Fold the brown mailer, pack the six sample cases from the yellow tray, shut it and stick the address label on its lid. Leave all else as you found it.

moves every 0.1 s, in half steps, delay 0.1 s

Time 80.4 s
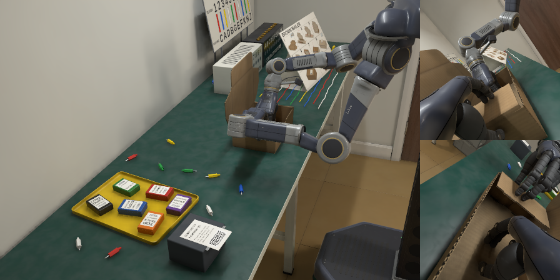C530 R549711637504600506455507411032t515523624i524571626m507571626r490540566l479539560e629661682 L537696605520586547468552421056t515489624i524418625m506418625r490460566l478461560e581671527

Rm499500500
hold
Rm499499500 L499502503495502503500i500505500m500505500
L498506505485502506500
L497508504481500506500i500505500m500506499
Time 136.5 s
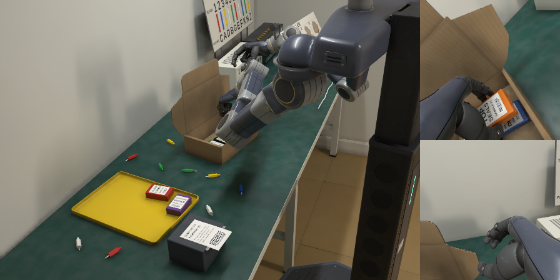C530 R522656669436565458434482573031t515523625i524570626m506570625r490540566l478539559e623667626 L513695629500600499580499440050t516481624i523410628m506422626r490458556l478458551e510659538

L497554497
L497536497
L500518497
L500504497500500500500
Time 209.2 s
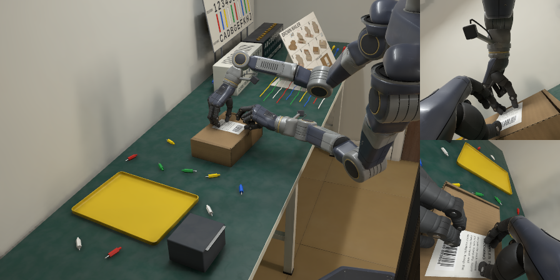C530 R502694621498600501421499439032t515523624i523571625m506570625r490540566l479539560e592659620 L521689609428555542552583480029t515476624i524431626m506431625r490460566l479461559e597673508

hold
hold
Ri501500500
R498502499500500500500
hold
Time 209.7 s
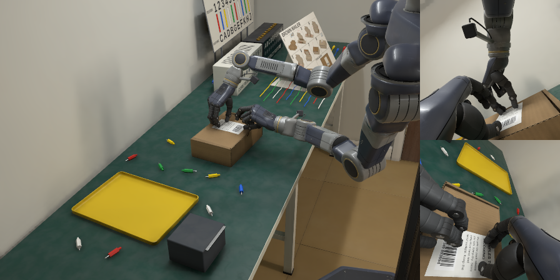C530 R501693621498600500421499439032t515523625i524570626m507570625r490540566l479539560e592659620 L520689609428555542552583480029t515476624i524431626m506431625r490460566l479461559e597673509

Rt501502500 L499500498
Rt499497500i499499500
Rt499496500m499503501
R501498498500500500500
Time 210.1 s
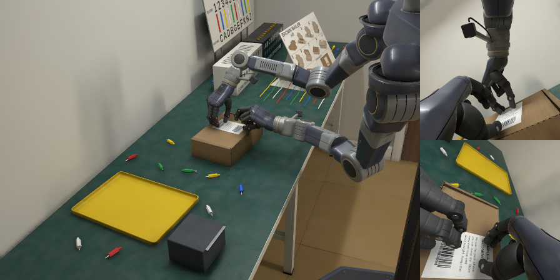C530 R501693621498600500421499439028t516527624i524570626m507571626r490540566l479539560e592659620 L520689609428555542552583480029t515476624i524431626m506431625r490460566l479461559e597673509

hold
hold
Rm500501501
Rt500498500i500502500m500503501 L505498496
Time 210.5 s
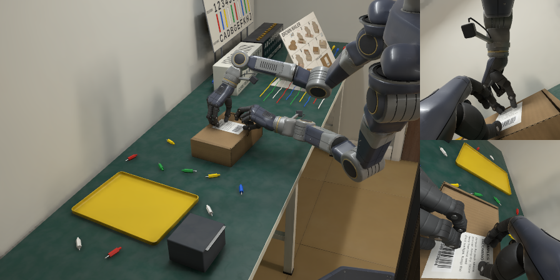C530 R501693621498600500421498439032t515524624i523570626m506572626r490540566l479539560e592659620 L520689609428555542552583480029t515476624i524431626m506431625r490460566l479461559e597673509

L521494485499500496500
Rm500502500 L538490474495500491500
L554484463492500488500
L559478453490500486500
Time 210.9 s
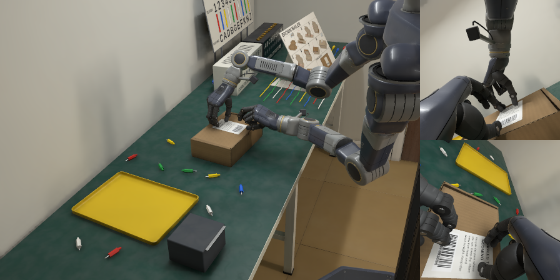C530 R501693621498600500421498439035t515522624i523572626m506573626r490540566l479539560e592659620 L524688606430558541555581478029t515476624i524431626m506431625r490460566l479461559e600675505

R505504496501498496500m500501500 L549476441488504489500
R509506495m500500499 L534476433489508493500
R511498495 L520480435491508497500e483522428
R512486492499500498500 L514484444491508498500e472518435
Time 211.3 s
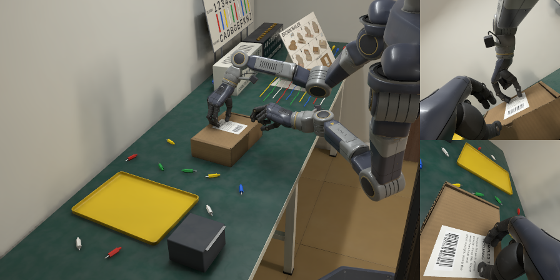C530 R501693621499600500421500438035t515522624i523572626m506574625r490540566l479539560e592659620 L535684594436567538560574470029t515476624i524431626m506431625r490460566l479461559e606680491

R521484485m500499500 L510490455494506500500
R534492480 L507492469496506499500
R530510483m500499500 L508494483
R519524488
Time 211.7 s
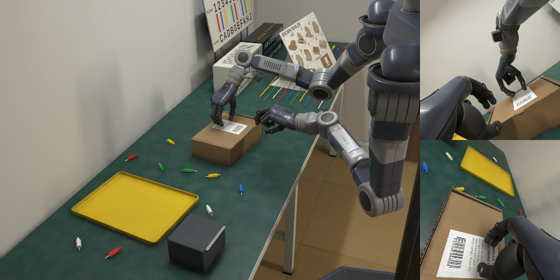C530 R506691618500600500421500438035t515522624i523572626m506573625r490540566l479539560e596661619 L537681585439569538559572463029t515476624i524431626m506431625r490460566l479461559e601682480

R508522493
hold
R507500496
R512486492i501501500
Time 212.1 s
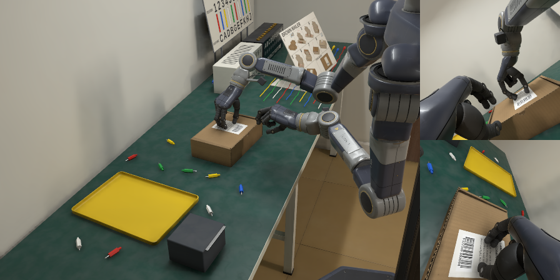C530 R508694617499600500421499438034t515522624i523571625m506572625r490540566l479539560e598664617 L538681584439570538559572463029t515476624i524431626m506431625r490460566l479461559e601682479

R524482482
R537488477
R532506480
R519520486
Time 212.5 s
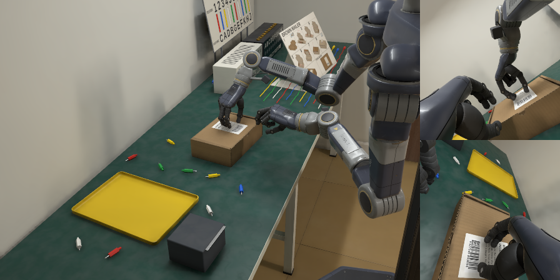C530 R514692614500600500421500438035t515522624i524572625m506572625r490540566l479539560e603667615 L537681584439570538559572463029t515476624i524431626m506431625r490460566l479461559e601682479

R508520493 L499500498
R501514498
hold
Rt499500500
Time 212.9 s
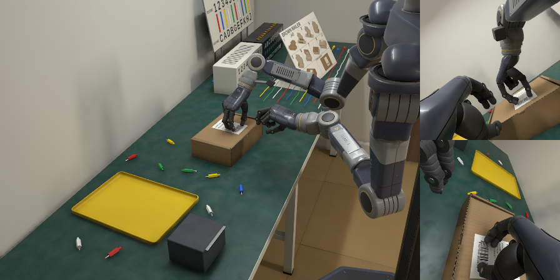C530 R515694613499600500421499438035t515522624i524572625m506571625r490540566l479539560e604668614 L537681584439570538559572463029t515476624i524431626m506431625r490460566l479461559e601682479

Ri499500500
Rm501501501
hold
Ri500500501
L501498498
Rt499501501m500502502 L504496499
L504498499
